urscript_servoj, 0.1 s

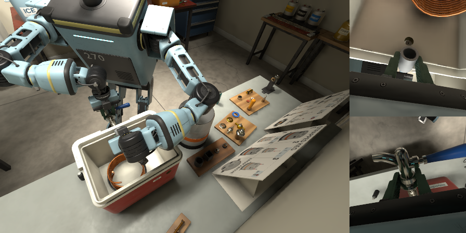R joints 106 1 -100 112 80 -83 -110, 299 69 915, 4 2 -100, -69 73 -2, 31. L joints 86 47 -69 90 121 -96 -91, 424 194 968, -52 -52 -68, 71 -70 0, 33. Torso joints 456. Base. Camera 759 441 1542, -64 -9 -76, -20 98 6
servoj([1.8558, 0.0129, -1.7381, 1.9633, 1.3931, -1.4455, -1.9284]) # right
rq_move(182) # right
servoj([1.5046, 0.8208, -1.2028, 1.5743, 2.1160, -1.6671, -1.5931]) # left
rq_move(179) # left
set_torso([0.456])
set_base([0.000, 0.000, 0.0000])

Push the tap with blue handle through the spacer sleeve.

servoj([1.8587, 0.0112, -1.7255, 1.9542, 1.3978, -1.4434, -1.9285]) # right
rq_move(254) # right
servoj([1.5026, 0.8209, -1.2058, 1.5823, 2.1106, -1.6612, -1.5888]) # left
rq_move(255) # left
set_base([0.000, 0.000, 0.0001])
